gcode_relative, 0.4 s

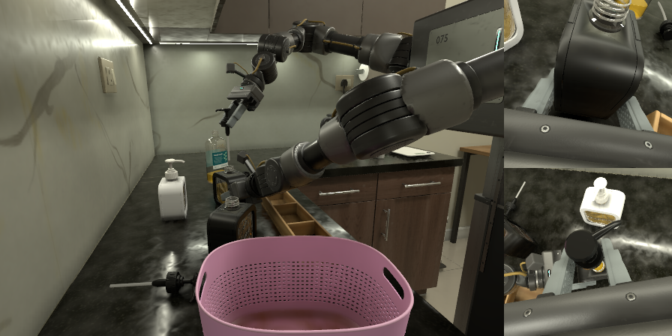R 627 -253 258, 59 32 -74, 48 -88 0, 33. L 614 -225 46, 41 -80 -44, -89 -45 0, 64. Camera 651 585 331, -11 -96 -25, -99 12 -3

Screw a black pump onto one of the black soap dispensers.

T1 G91 G1 X0.3 Y0.6 Z-21.8 A0.0 B0.0 C0.6 S0.0
T2 G91 G1 X0.0 Y0.0 Z0.0 A0.0 B0.0 C0.0 S53.7
